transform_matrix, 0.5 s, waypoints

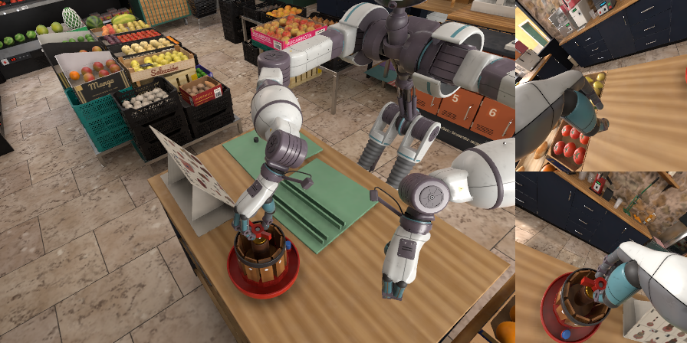R 894 216 1087, 1 0 -100, 99 -13 1, 25, tips 21 35 153, 34 81 155, 8 79 154. L 720 534 1044, 0 0 -100, -83 -55 0, 12, tips 21 -35 153, 23 -81 155, 8 -54 92. Base. Camera 1136 698 1806, -36 -64 -68, -82 56 -10
right matrix: 0.132 0.991 0.010 0.894 0.991 -0.132 0.005 0.216 0.006 0.010 -1.000 1.087; gripper: 0.025; thumb: 0.021 0.035 0.153; index: 0.034 0.081 0.155; middle: 0.008 0.079 0.154
left matrix: 0.552 -0.834 -0.002 0.720 -0.834 -0.552 0.000 0.534 -0.002 0.002 -1.000 1.044; gripper: 0.012; thumb: 0.021 -0.035 0.153; index: 0.023 -0.081 0.155; middle: 0.008 -0.054 0.092
base: 0.000 0.000 0.000

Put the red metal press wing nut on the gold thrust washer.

right matrix: 0.132 0.991 0.011 0.894 0.991 -0.133 0.004 0.216 0.006 0.011 -1.000 1.079; gripper: 0.010; thumb: 0.022 0.049 0.150; index: 0.033 0.073 0.152; middle: 0.008 0.073 0.152
left middle: 0.008 -0.054 0.093
